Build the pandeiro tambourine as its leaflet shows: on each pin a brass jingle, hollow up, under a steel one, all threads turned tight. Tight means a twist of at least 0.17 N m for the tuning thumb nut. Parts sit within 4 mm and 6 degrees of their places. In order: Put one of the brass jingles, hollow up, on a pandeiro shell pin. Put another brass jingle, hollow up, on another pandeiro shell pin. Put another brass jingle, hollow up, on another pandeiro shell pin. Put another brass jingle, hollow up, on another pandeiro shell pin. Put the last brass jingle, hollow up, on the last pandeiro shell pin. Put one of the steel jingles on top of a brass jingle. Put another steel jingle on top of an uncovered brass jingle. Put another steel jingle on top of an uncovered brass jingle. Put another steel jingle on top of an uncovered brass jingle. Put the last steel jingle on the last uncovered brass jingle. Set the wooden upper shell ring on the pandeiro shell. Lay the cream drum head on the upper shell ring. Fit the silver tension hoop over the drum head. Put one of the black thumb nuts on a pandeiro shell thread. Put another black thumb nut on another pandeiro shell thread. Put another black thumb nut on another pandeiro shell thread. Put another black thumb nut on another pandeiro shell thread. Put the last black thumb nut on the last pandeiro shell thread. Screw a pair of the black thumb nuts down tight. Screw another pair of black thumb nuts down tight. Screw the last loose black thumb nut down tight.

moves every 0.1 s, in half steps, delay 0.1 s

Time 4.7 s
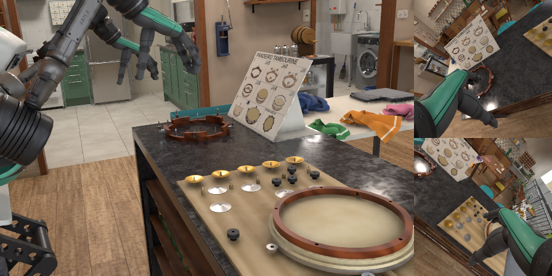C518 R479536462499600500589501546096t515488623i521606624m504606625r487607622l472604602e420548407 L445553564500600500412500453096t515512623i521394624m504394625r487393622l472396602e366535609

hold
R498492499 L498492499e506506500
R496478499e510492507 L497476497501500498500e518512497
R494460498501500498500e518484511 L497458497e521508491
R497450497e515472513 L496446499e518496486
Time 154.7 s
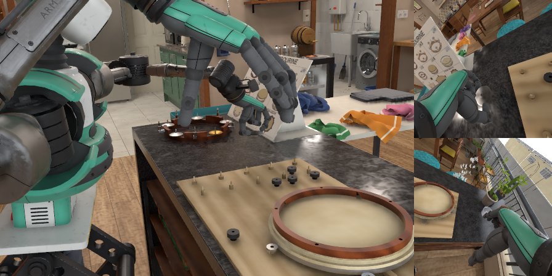C518 R508536362504600499599496489096t515488623i521606624m504606625r487607622l472604602e435542319 L531596539500600499425500434027t517481607i516424607m506455563r490458556l478459551e442547569

L441500616502462501500
L444502615501464503500
L444500615499464502500
L442500614500462500500
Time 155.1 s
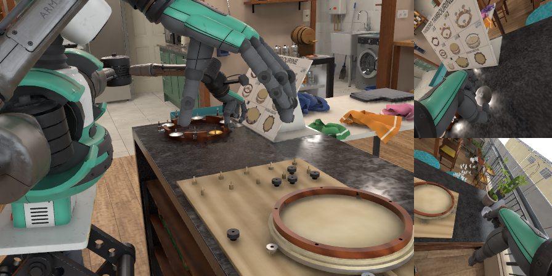C518 R508536362504600499599496489096t515488623i521606624m504606625r487607622l472604602e435542319 L518596564500600500446499416027t517481607i516424607m506455563r490458556l478459551e426548573

L443500612502462501500
L445502609502464501500
L449506602502466501500
L457508586502472501500
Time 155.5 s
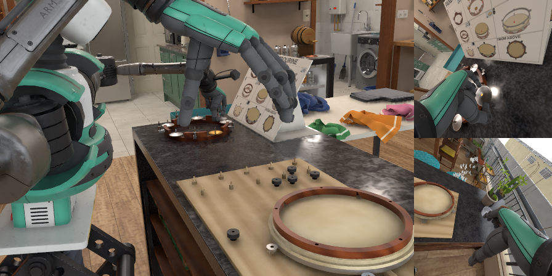C518 R508536362504600499599496489096t515488623i521606624m504606625r487607622l472604602e435542319 L505597588500600500471500404027t517481607i516424607m506455563r490458556l478459551e414548574

L469508563500480500500
L481506535500488500500
L493502514
hold
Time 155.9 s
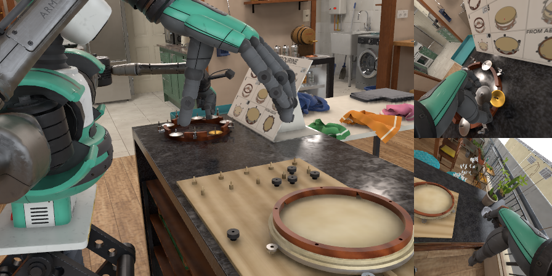C518 R508536362504600499599496489096t515488623i521606624m504606625r487607622l472604602e435542319 L499598599500600499484499401027t517481607i516424607m506455563r490458556l478459551e410547574

hold
hold
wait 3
L507518495
L516536491
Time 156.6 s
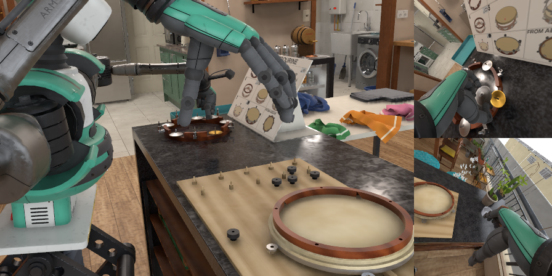C518 R508536362504600499599496489096t515488623i521606624m504606625r487607622l472604602e435542319 L500598599500600500484500401027t517481607i516424607m506455563r490458556l478459551e410547574

L515544490
L509540496
L504530497
L499522497
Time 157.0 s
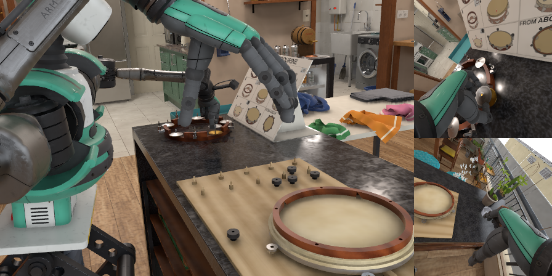C518 R508536362504600499599496489096t515488623i521606624m504606625r487607622l472604602e435542319 L502607598499600500484500401027t517481607i516424607m506455563r490458556l478459551e413549574

L498520499500500500500
L500520500
L500514500
hold
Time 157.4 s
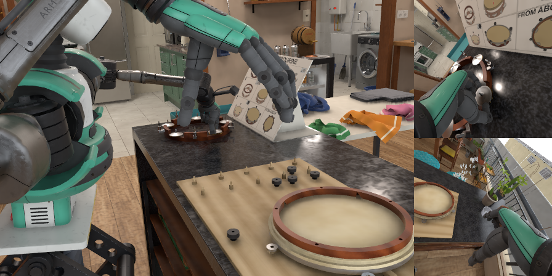C518 R508536362504600499599496489096t515488623i521606624m504606625r487607622l472604602e435542319 L502612597499600500484500401027t517481607i516424607m506455563r490458556l478459551e414550574

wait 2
Lt499494498i501506498
Lt500499500i500501500
Lt500501500i500499500
Lt500502501i500498500
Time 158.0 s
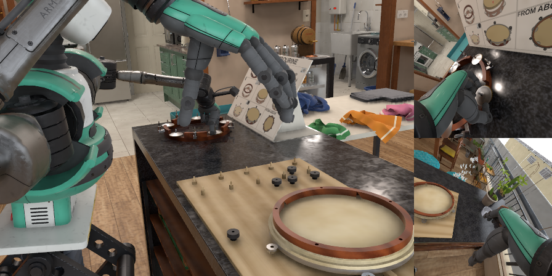C518 R508536362504600499599496489096t515488623i521606624m504606625r487607622l472604602e435542319 L502612597499600500484500401027t516481607i516424608m506455563r490458556l478459551e414550574

Lt500502501i500497500
Lt500502500m500501505r500502503l500501503
Lm500501506r500502506
Lm500500506r500502506l501502504
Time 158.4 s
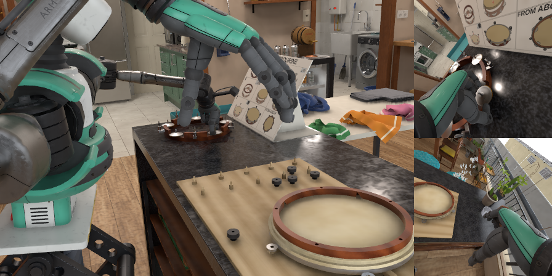C518 R508536362504600499599496489096t515488623i521606624m504606625r487607622l472604602e435542319 L502612598499600500484500401030t516483608i516422608m506455564r490458557l478459552e414550574

Lt499501500m500500506r500500503l501501504
Lm500501505r500500502l501501504
R504502502502502501500 L500486500m500501504r500500502l500500504
R511508506502506501500 L500462500l500500502
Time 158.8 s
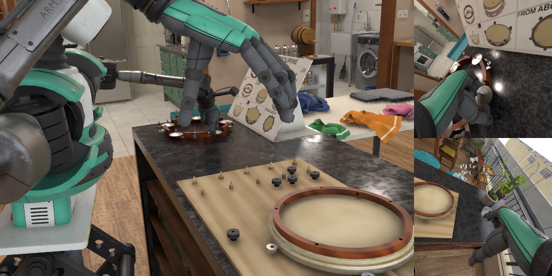C518 R508536362504600499599496489096t515488623i521606624m504606625r487607622l472604602e435542319 L502612598499600500484500401031t516484607i516421608m506456572r490460563l479461557e414550574

R518518509503510504500 L503436495498498499500r500500502l500500501
R527526514504514505500 L507414483496496500500r500500502
R535532519505518507500 L511412465495492502500
R544538523505520507500 L517432446493490501500
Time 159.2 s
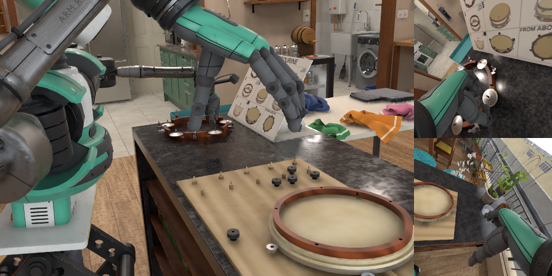C518 R512539364502600501598498482096t515488623i521606624m504606625r487607622l472604602e438542319 L503599596500600499485499401031t516485608i516421608m506457574r490460565l479461559e413548574

R550544526507522508500 L528458422491490500500
R551546527507524508500 L537478395491490500500
R551548527507526508500 L541492379490490502500
R551548527507526508500 L541500375490488502500e577500486
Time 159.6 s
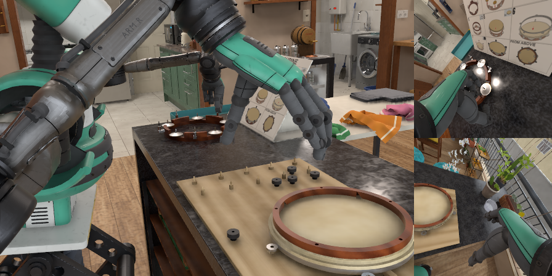C518 R521548370496600506594506466096t515488623i521606624m504606625r487607622l472604602e450542321 L509589579501600493493493401031t516485608i516421608m506457574r490460566l479461559e423548574

R550548526507526508500 L541500375489488499500
R550546526507526508500 L543498376489490499500
R550546526507524508500 L541500375488490501500e589494463
R551546527507524508500 L541502375488488501500e585472459
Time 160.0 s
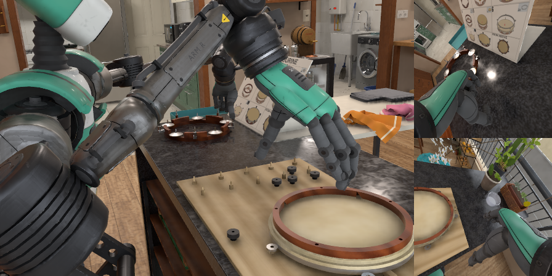C518 R532559376491599513585514449096t515488623i521606624m504606625r487607622l472604602e464545325 L518589552503599486501486401031t516485608i516421608m506457574r490460566l479461559e440549569

R550546526507526508500 L540500377489488499500e582452451
R549548528507526508500 L540500377491490500500e576448445
R549546528507524508500 L540498377491490500500e573438435
R549548528507524508500 L539500378489488499500e570454428
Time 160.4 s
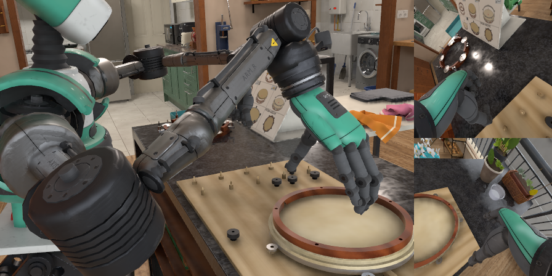C518 R543569382488597520572522435096t515488623i521606624m504606625r487607622l472604602e476549332 L527589525504598479509479403031t516485608i516421608m506457574r490460566l479461559e458540559

R550546526505526507500 L541498379489488499500e566470422
R548548525507524508500 L539500378489490499500e563480415
R549546528507524508500 L540500377489490499500e559494409
R549542528507526508500 L543498376489490499500e552504405
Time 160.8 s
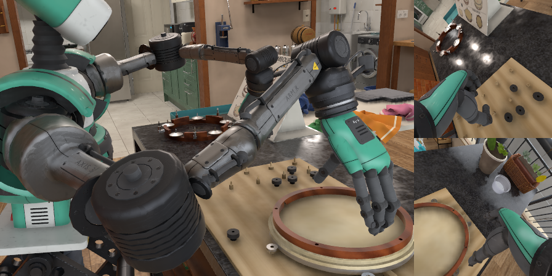C518 R553579388486595527558530424096t515488623i521606624m504606625r487607622l472604602e486553340 L536589498507596473518472406031t516485608i516421608m506457574r490460566l479461559e473532541

R547538527505524507500 L540500377489490499500e546508400
R543532525505522507500 L539502378490490497500e540514394
R540522523506518506500 L539500378488488496500e531516390
R537516520504516505500 L539502383490490497500
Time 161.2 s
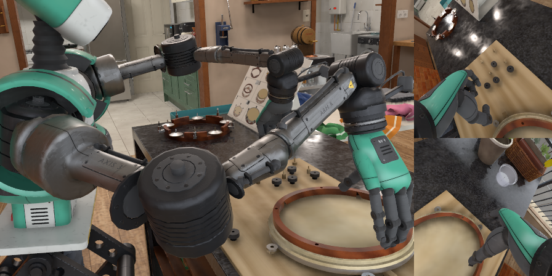C518 R564587394485593534541537417096t515488623i521606624m504606625r487607622l472604602e494556350 L545589471510594467525466409031t516485608i516421608m506457574r490460566l479461559e484534519

R530510516504512502500 L532506401492492498500
R520506513502510501500 L521508430492494498500
R511502508502506501500 L513504462495496497500
L507500488
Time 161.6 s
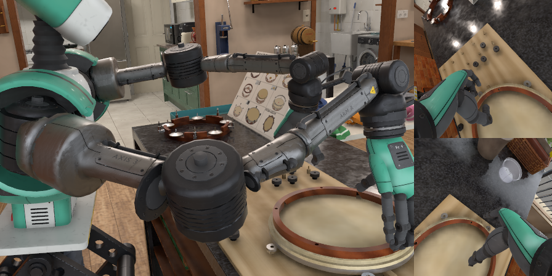C518 R571590398486591538531541414096t515488623i521606624m504606625r487607622l472604602e499556358 L552590449512592462531460414031t516485608i516421608m506457574r490460566l479461559e487538496

hold
R499498502 L500500500
hold
hold
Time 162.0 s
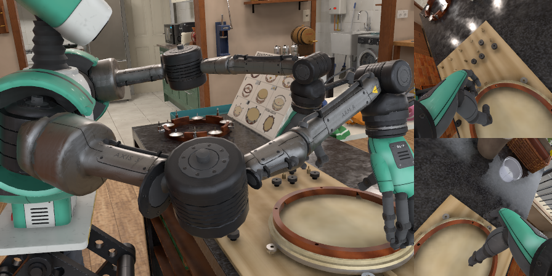C518 R571590398486591539531541414096t515488623i521606624m504606625r487607622l472604602e499556359 L553590448514591461531459414031t516485608i516421608m506457574r490460566l479461559e486538493

Lt500500501i499499502m500500501
Lt502504507i500494510m499499511
Lt502513514i502484516m499485535
Lt498522514i506478513m499463546
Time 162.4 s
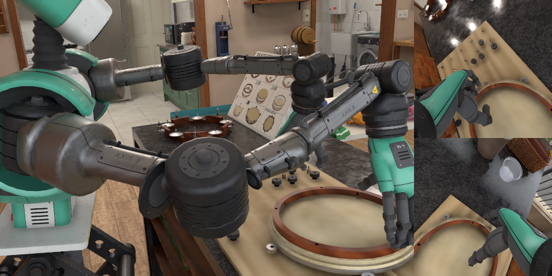C518 R571590398486591539531541414096t515488623i521606624m504606625r487607622l472604602e499556359 L553590448514591461531459414033t516485610i516419612m506457577r490460566l479461559e487538493

Lt499522508i505484506m501443536
Li503494502m501457516
Lt500506499i503496500m501474502
Lm501489500
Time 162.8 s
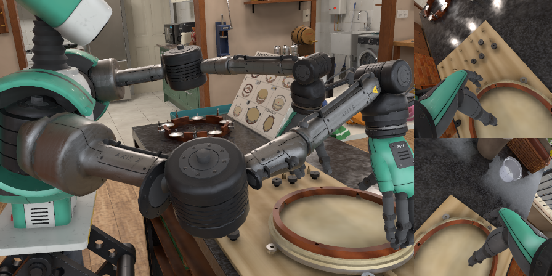C518 R571590398486591539531541414096t515488623i521606624m504606625r487607622l472604602e499556359 L553590448514591461531459414095t516510624i521396625m506405626r490460566l479461559e487538493

hold
Lm500497500
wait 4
Ri501500500r500489501l500498501
Ri502500500m501500500r500458494l502476507
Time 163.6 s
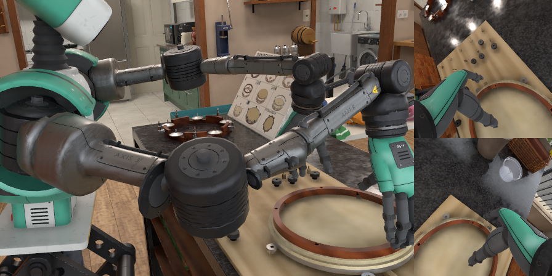C518 R571590398486591539531541414096t515488623i521606624m504606625r487607622l472604602e499556359 L553590448514591461531459414096t516512623i523395625m506394625r490460566l479461559e487538493

Ri502500500m502500500r502437467l506446496
Rm502500500r503450448l507439468
Rr502477457l505462455
Rl501489465
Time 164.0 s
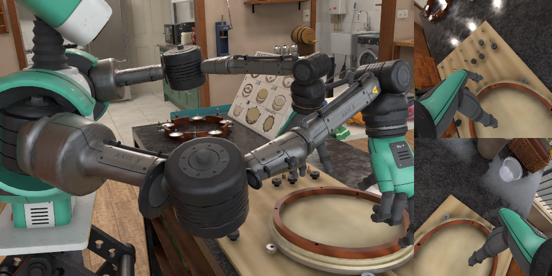C518 R571590398486591539531541414096t515488623i523606624m506606625r489543590l477549597e499556359 L553590448514591461531459414096t515512623i523395625m506394625r490460566l479461559e487538493

Rl500500486
Rr500500498l501500497
Rr500500498l501500498
Rr500500498
Rr500500498l500500498
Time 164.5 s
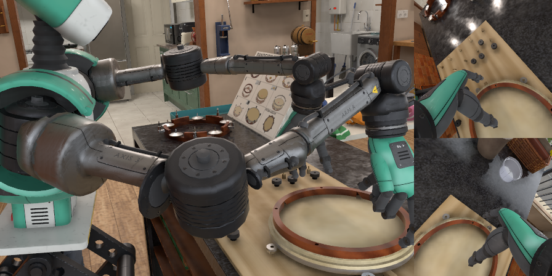C518 R571590398486591539531541414096t515488623i523606624m506606625r490539569l479538562e499556359 L553590448514591461531459414096t515512623i523395625m506394625r490460566l479461559e487538493

hold
Rr500501499l500501499
Rr500501499
Rl500501499
hold
Rr500500499
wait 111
R496504498t500505501i500492501m500495500 L497504496t500490502i500506501m500505500
R493512496t500510501i500486501m500489500 L497512494i500511501m500511500
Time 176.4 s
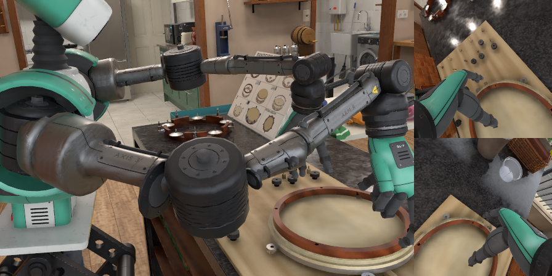C518 R571590398486591539531541414096t515488623i523605624m506606625r490540566l479539560e499556359 L553590448514591461531459414096t515512623i523395625m506394625r490460566l479461559e487538493

R488518493t500508501i501493501m500488500 L494518490t499491501i500511500m500512500
R486522493t500506500i501496500m500495500e488504480 L490522488t499495500m500505500
R488524493t500505500i500498500m500495500 L492522489t500496500i501500499m500505500
R491520495t500511501i499494500m500496500r500501499l500500499 L495520493t500498500i500499500m500502500
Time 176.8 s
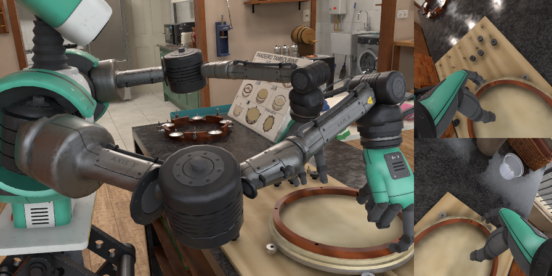C518 R569595397486591539531541414081t515498624i524594626m506595625r490540566l479539560e497558356 L552594445514591461531459414079t515500624i523408625m506405625r490460566l479461559e487540493

R496516498t500502500i500499500m500498500r500501500l501500500 L497516496t500492501i500504501m500506500r500500499l500500499
R500512500t500511500i500496500m500495500r500500499 L500512500t500498500i500502500m500501500r499500500l501500500
R499508502498500499500t500497500i500501500m501500500r500500501l500500501 Lt500491500i500505500m500504500r500500498l500500499
Rt500497500m500501500 Lt500503499i500498499m500499500r500500501l500500501
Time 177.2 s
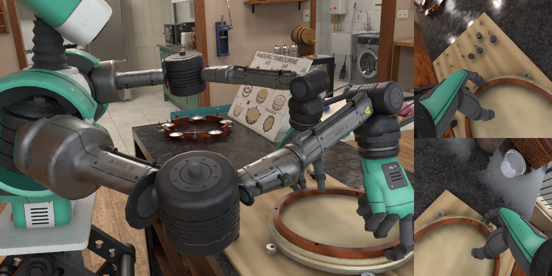C518 R568598397486591539531541414068t515507625i523590626m506590625r490540566l479539559e496559354 L552598445514591461531459414071t515495625i523410626m506409625r490460565l479461559e487542493

Ri500502500
Lm500498500
hold
hold
R497498505 L501500494
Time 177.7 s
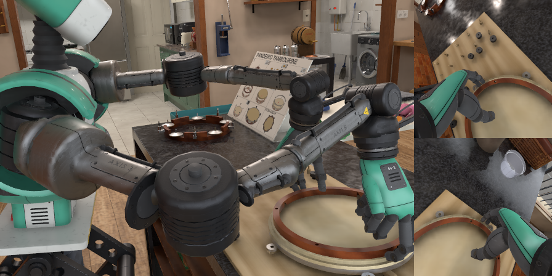C518 R568598397486591538531540414074t515502625i523591626m506592625r490540567l478539560e496559354 L552598445514591461531459414074t515498624i523408625m506409625r490460566l478461560e487542493

R495498509 L503500490
R496500512 L502500488
R496500512 L503498490
L502498492
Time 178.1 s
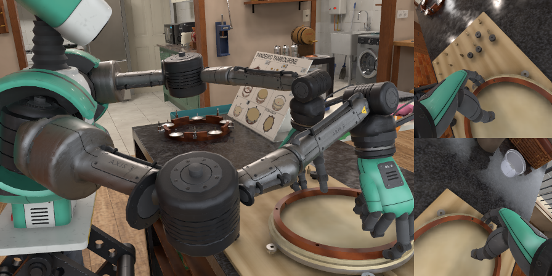C518 R567598398486591538531540414075t515502625i523592626m506592625r490540567l478539560e496559355 L552598443514591461531459414075t515498624i523407625m506408625r490460566l478461560e487542490

R497500505 Li500503501
R498500504502500501500m500498500
Ri500496500m500497500 Li500505501m500503500
Ri500495500 Lm500504500
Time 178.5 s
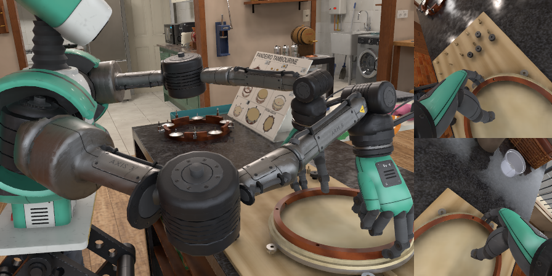C518 R567598399487592538531540414077t515502625i524595625m506594625r490540567l478539560e497559355 L552598443514591462531459414078t515498624i524405625m506406625r490460566l478461560e486542489

R498490504i500494500m500496500 L500488496i500506501
R498476504 L500476496
R498462504i500494501m500495500 L499464497i500507501m500505500
R497456505i500493501e504474502 L497458496
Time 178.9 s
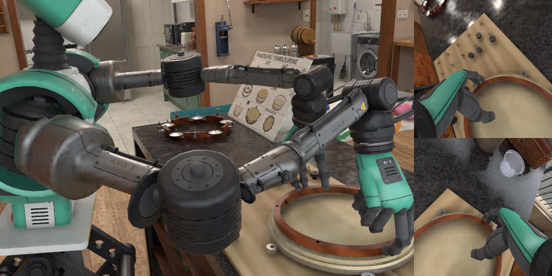C518 R567596399486591538530540414077t515502625i524594625m506594625r490540567l478539560e497559355 L553595443514591462531460414078t515498624i524406625m506406625r490460566l478461560e486541489

R498450508e505466503 L498450499i500507501m500505500
R495446513i500492501e505460503 L498446504i500508501m500505500
R490456524502502501500m500495500e506464506 L496458516500504500500m500506499
R486468535502506501500i499492501e505468507 L498468530500508500500i500508500
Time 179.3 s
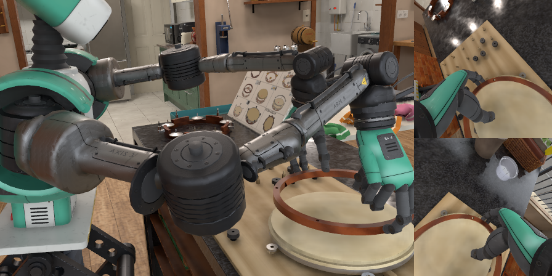C518 R567586400487592538530540414077t515502625i524594625m506593625r490540567l478539560e498552355 L552585444514592462531460414077t515498624i524406626m506407625r490460566l478461560e486536489

R476482555500512500500i499491501m500494500e509474514 L498482551498514499500i499508500m500506500
R467490571500516500500e510472519 L499490567498518499500i499508500
R462494584502518501500e510466523 L497494578497520501500
R462496589502518501500i499491501e513460532 L496496581497522501500
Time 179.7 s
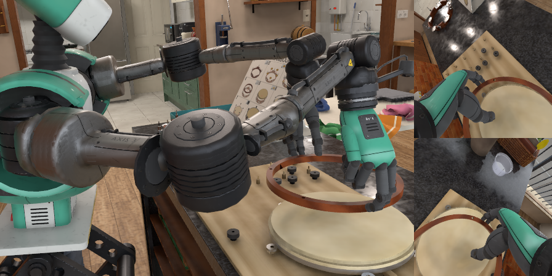C518 R563582409490592538523540411076t515502625i524593625m506592625r490540567l478539560e499546358 L552581455511592462524460411076t515498624i524407625m506408625r490460566l478461560e486533501

R461498590502518501500e511454535 L494500580497522501500
R461498590504518500500i499490501e513456541 L494500580498520499500i500509500
R462496584504518500500e510456541 L495498574498520499500
R466498577502516501500e509466543 L496500563497518501500i500509501
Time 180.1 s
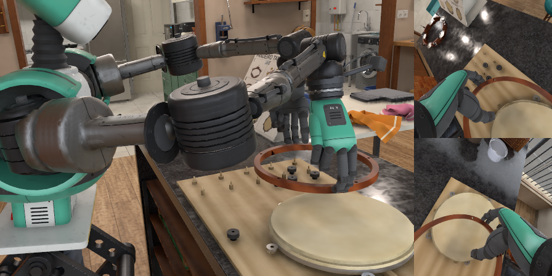C518 R555581426496592540510540409076t515502625i524593625m506592625r490540567l478539560e502537365 L551581473505592460510460409076t515498624i524407625m507408625r490460566l478461560e484533519

R475496561502512501500m501494501e507476538 L496498546497514501500i499509501
R482500543504506502500i500489501e504480527 L498500526500510500500e495500518
R492498523504502500500e500484513 L498500508i499510501e495496509
Le499496502
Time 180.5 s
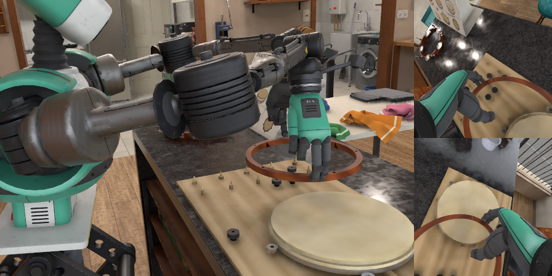C518 R550581438500592540501540408076t515502625i524593625m507593626r490540567l478539560e503531372 L550581485501592460502460408076t515498624i524407625m507407625r490460566l478461560e480533528

Ri499489500m500494499 Lm499506500
R498498508m499494499 Li499511501
Ri498489500 L498498490496502500500m500507500
hold
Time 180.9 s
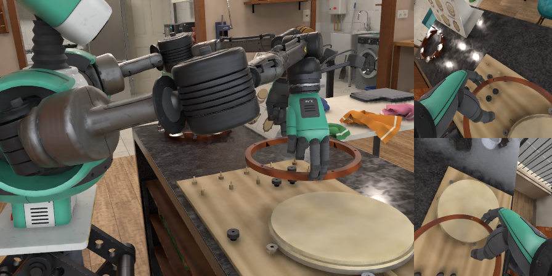C518 R550581439500592540500540408075t515502625i524592625m507591625r490540567l478539560e503530373 L550581486501592461501461408076t515498624i524407625m506407625r490460566l478461560e480532529

hold
Li499512501 B500503501
L498500490 B499509503
Rm500495500 B498516505
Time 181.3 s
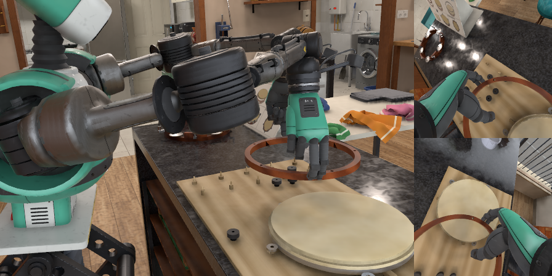C518 R550581439500592540500540408075t515502625i523592625m506592625r490540567l478539560e503530373 L550581486500592460501460408076t515498624i524407625m506407625r490460566l478461560e480532530

Lm500507500 B498522507
Li500512500 B498528509
Ri500488501 Lm500507500 B497533511
Rm501495500 Li500513500 B496539513
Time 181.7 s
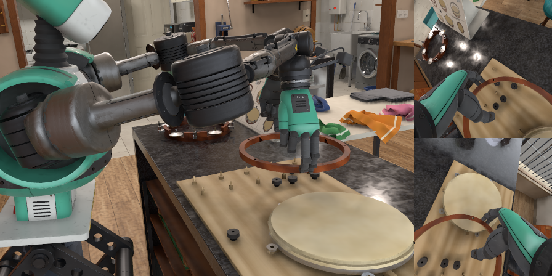C518 R547581450499592540502540408075t515502625i523592625m506592625r490540567l478539560e502530384 L547581498501592460503460408076t515498624i524408625m506408625r490460566l478461560e476532540

Li499512501 B496544514
R496498511 B496548515
B495552517
Rm500495500 B494556519
